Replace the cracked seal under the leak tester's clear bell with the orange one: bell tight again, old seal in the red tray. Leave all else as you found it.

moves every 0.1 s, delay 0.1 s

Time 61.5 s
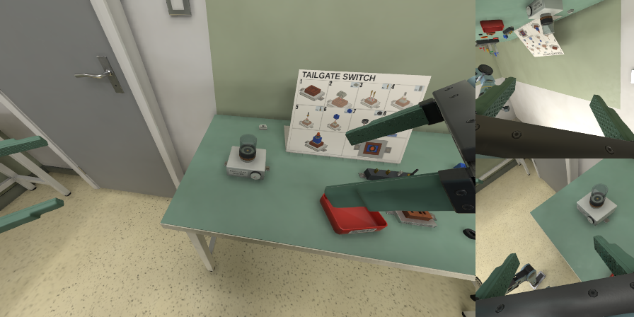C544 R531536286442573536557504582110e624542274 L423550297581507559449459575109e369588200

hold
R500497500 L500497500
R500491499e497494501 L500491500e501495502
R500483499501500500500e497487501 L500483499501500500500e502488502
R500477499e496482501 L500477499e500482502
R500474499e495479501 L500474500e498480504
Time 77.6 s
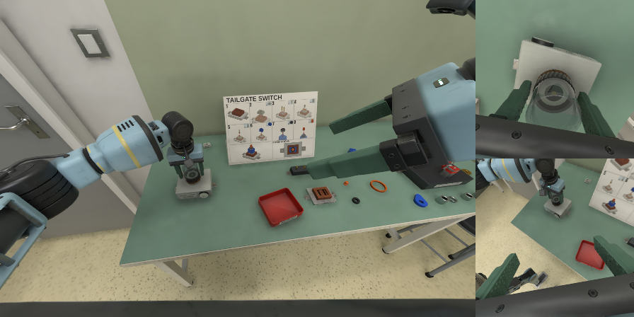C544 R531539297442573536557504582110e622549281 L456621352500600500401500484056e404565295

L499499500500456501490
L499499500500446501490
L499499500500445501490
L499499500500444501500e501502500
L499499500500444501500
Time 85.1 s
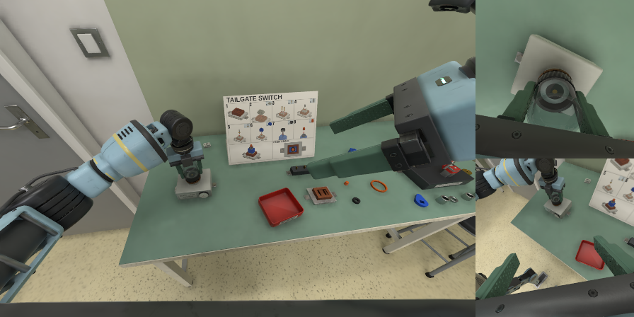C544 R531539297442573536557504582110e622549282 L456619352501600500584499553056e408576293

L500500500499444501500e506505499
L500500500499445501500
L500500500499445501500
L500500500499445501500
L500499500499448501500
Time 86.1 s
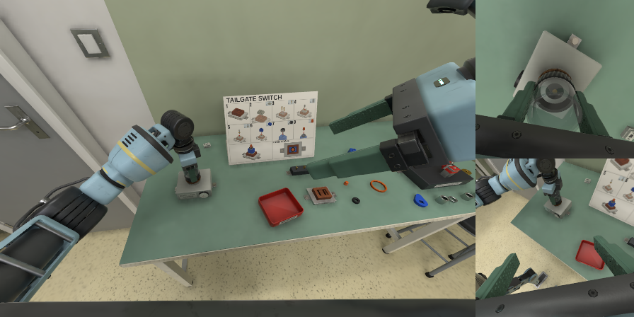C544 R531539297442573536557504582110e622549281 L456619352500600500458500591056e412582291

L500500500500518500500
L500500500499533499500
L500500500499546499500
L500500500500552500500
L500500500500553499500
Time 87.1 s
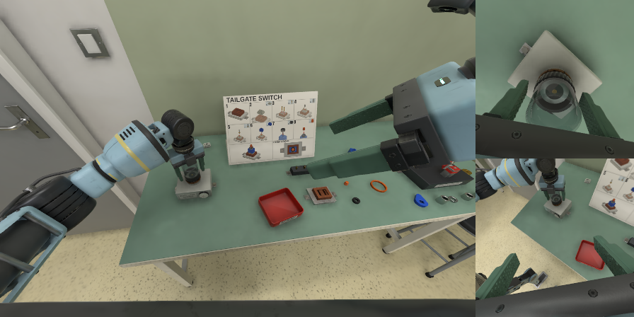C544 R531539297442573536557504582110e622549281 L456619352500600500591500541075e407574293

L500500499500553500500e496491502
L500500500500553500500
L500500500499553499500
L500500500499553499500
L500500500500553499500
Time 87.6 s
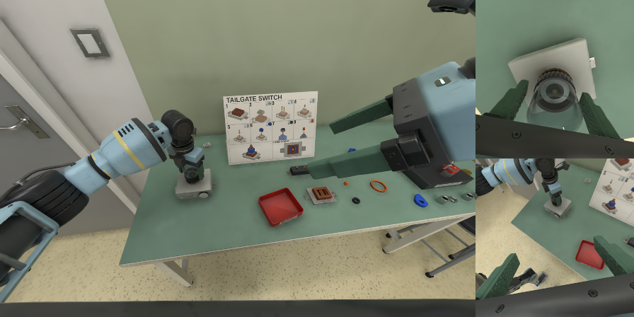C544 R531539297442573536557504582110e622549281 L456619352500600500584500445075e406571294

L499500500500554500500e497491501
L500500500500554500500
L500499500500553499500
L500501499500553499500
L500500500500553500500
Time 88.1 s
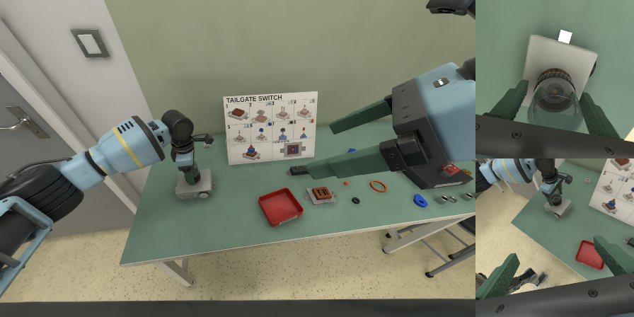C544 R531539297442573536557504582110e622549281 L456619352500600500498500400075e405568295

L500500501500553500500
L500499501500553499500e498492502
L500500500500554499500
L500500500500554500500
L500500500500550500460
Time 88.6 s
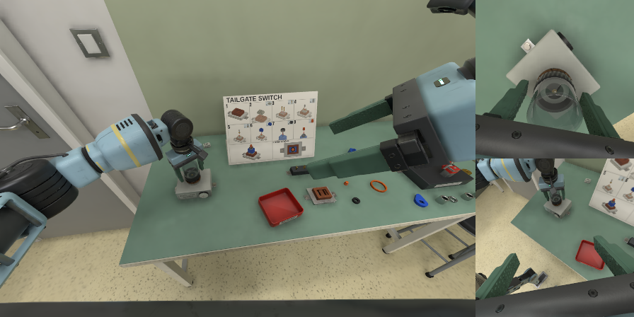C544 R531539297442573536557504582110e622549281 L456619352500600500414500449075e404564295

L500500500499532500460
L499500499500510500460
L500500500500481500460
L499500499500457500490e500501500
L499500500500446500490
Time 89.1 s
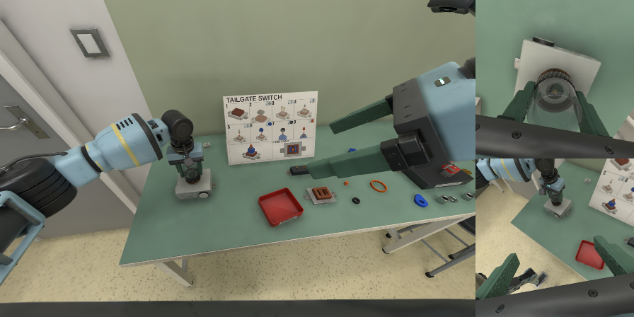C544 R531539297442573536557504582110e622549281 L456619352500600500407500464056e404564295

L500500500500444501490
L500500500500444501500
L500500500500444501500
L500500500500445501500e501503500
L500500500500445501500
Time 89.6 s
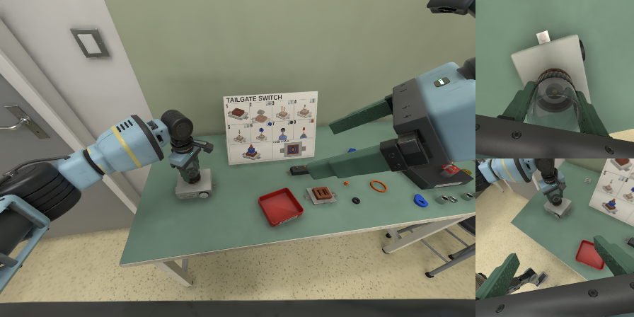C544 R531539297442573536557504582110e622549281 L456619352500600500494500400056e405567295

L500500500500445501500
L500500500500445501500
L500500500500444501500
L500500500500445500500e502504499
L500500500500445500500
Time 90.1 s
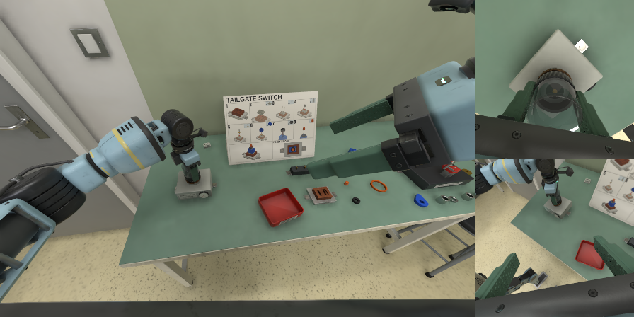C544 R531539297442573536557504582110e622549281 L456619352500600500577500437056e406570294

L500500500500445501500
L500500500500444501500
L500500500500444501500
L500499500500445501500e503505499
L500499500500445502500
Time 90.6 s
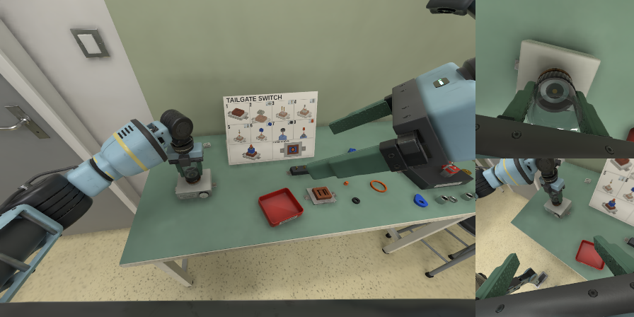C544 R531539297442573536557504582110e622549281 L456619352501600500594499535056e407575293

L500499500500444502500
L500499500500445502500
L500499500499445501500e505507500
L500499500499445501500
L500499500499445501500
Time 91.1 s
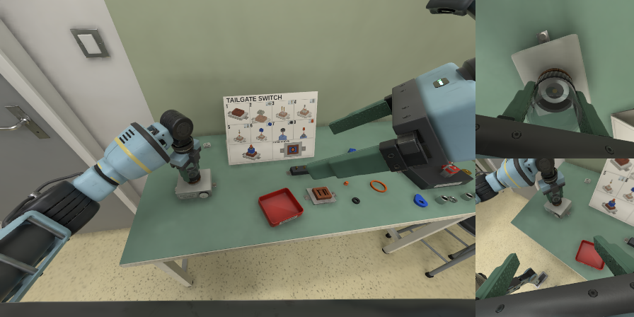C544 R531539297442573536557504582110e622549282 L456619352501600501517499598056e410579292

L500499500499448501500
L500499500499468500500
L500499500499488500500
hold
hold
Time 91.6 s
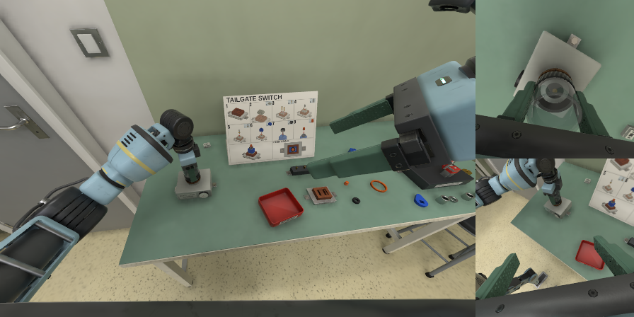C544 R531539297442573536557504582110e622549281 L456619352500600500458500591056e412582291

L500500500499508500519e497495501
L500500500499519500500
L500500500499534500500
L500500499499547499500
L499500499500553499500
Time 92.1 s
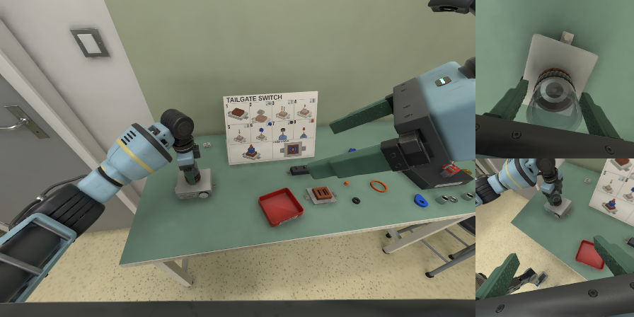C544 R531539297442573536557504582110e622549281 L456619352500600500495500600075e410579292

L499500500500554499500e494489502
L500501500499554500500
L500500500500554500500
L500501499500554499500
L500499500500555499500
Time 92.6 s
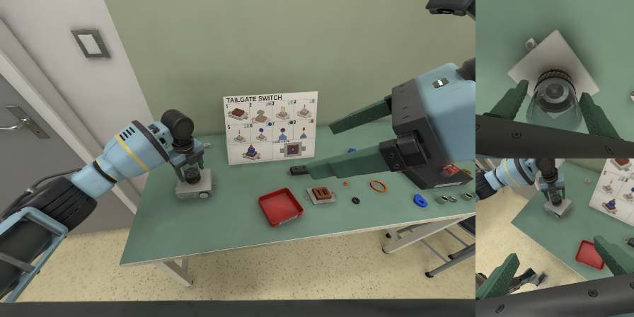C544 R531539297442573536557504582110e622549281 L456619352500600500582500557075e407575293

L500499501500555500500e496490503
L500500500499554500500
L500500500499554500500
L500500500500554499500
L500500500500554499500
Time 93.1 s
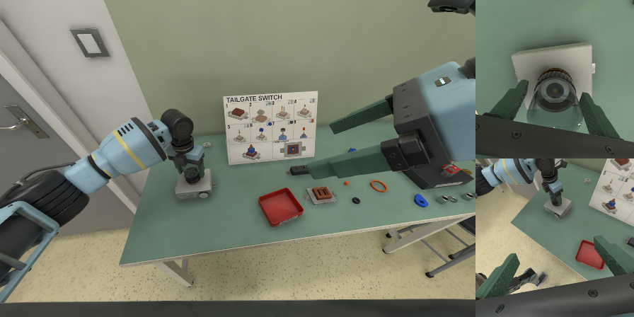C544 R531539297442573536557504582110e622549281 L456619352500600500591500459075e406571294

L500500500500554500500e497491502
L500500500500555500500
L500500500499555499500
L500500500499554499500
L500499500500554499500
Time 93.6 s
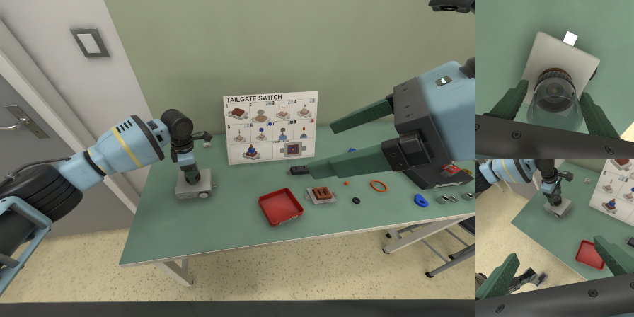C544 R531539297442573536557504582110e622549281 L456619352500600500512500401075e405567295

L500500500500554500500e498492501
L500500500500554500500
L499500500500554499500
L499500500500551499460
L500500500500533500460
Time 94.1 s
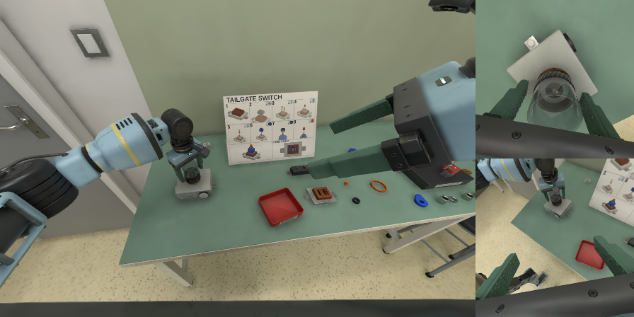C544 R531539297442573536557504582110e622549282 L456619352500600500416500445066e404564295

L501500500500510500460
L499500499500482500460
L499500499500459501490e501501500
L500500499500449501490
L500500499500448501490
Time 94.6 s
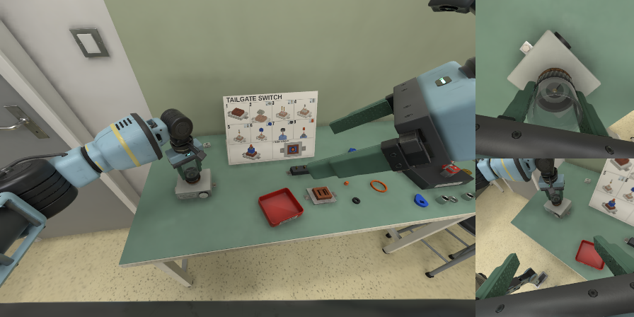C544 R531539297442573536557504582110e622549281 L456619352500600500443500418056e404565295

L500500500500448500500
L500500500500449500500
L500500500500449501500e501503499
L500500500500449501500
L500500500500449500500
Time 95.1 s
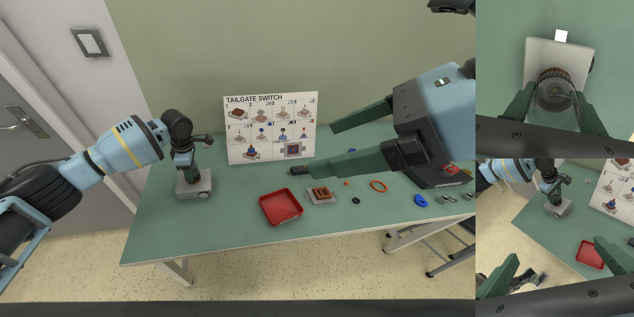C544 R531539297442573536557504582110e622549281 L456619352500600500527500404056e405568295

L500500500500448500500
L500499500500448501500e502504499
L500499500500449501500
L500499500500449501500
L500500500500449500500
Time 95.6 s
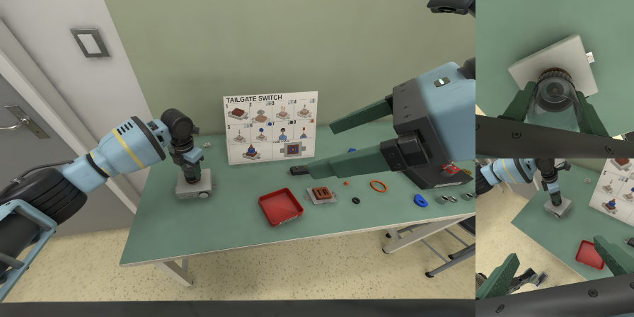C544 R531539297442573536557504582110e622549281 L456619352500600500595500468056e406572294

L500499500501448500500e501505499
L500499500500448501500
L500499500500449501500
L500499500500449500500
L500499500501448500500
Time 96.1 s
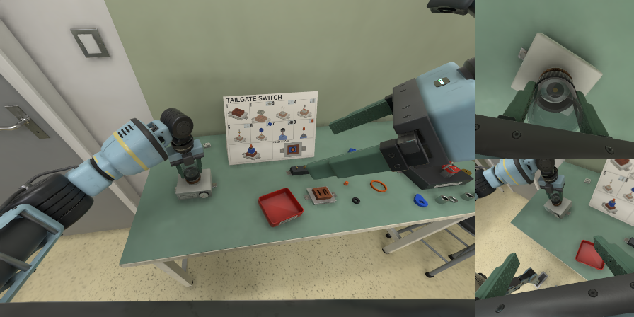C544 R531539297442573536557504582110e622549281 L456618352500600500580500560056e408575293

L500499500500448501500e503506499
L501499500500449501500
L500498501500449501500
L500499500500448500500
L500499500501452500500e504507498
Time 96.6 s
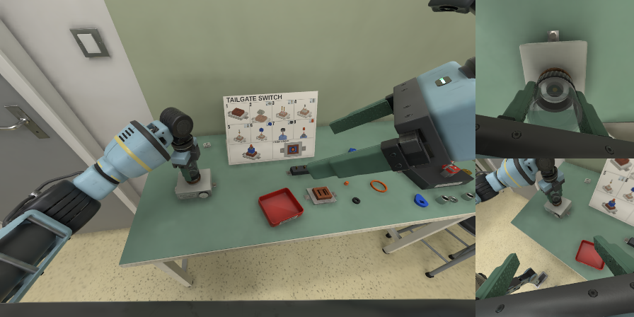C544 R531539297442573536557504582110e622549281 L456617352500600500485500599056e411580292

L500500500500470501500
L500499500500489500500
hold
L500500500
hold
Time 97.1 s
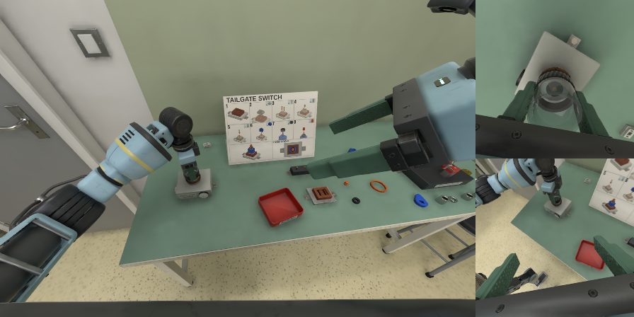C544 R531539297442573536557504582110e622549281 L456617352500600500459500591056e411581292

R497503503 L500498500
R493506508500500500496 L500495500
R486512515 L500488500
R480517521500500500495 L499481500
R475523525 L497475499
R472527526501500499496 L493473496500501500500e490484503
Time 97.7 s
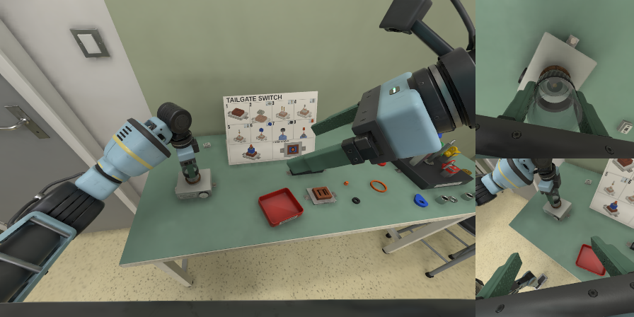C544 R522547306442573536557504582103e615554287 L456609352500600500459500591056e411578293

R470531524501499499500 L485478491500502500500e477480499
R470532521501499500496 L475486486500503500500e466480493
R471535518 L467495480499504500500e458483485
R471536517501500500495 L461500477499505500500e457490478
R471536516 L458504475499505500500e460497473
